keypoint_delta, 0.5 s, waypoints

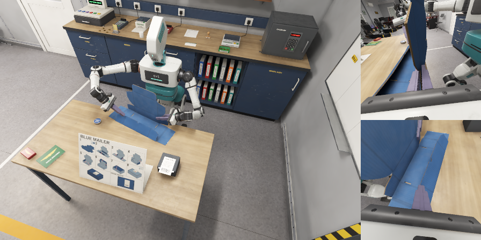R -414 1088 1016, 59 80 -5, -28 15 -95, 0. L -139 1089 991, -87 40 29, 32 -1 95, 7. Base. Camera 1952, 2 75 67, 100 -3 0

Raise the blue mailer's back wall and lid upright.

R499525597513488470510482461 L505500499496501488501501500 B500500500
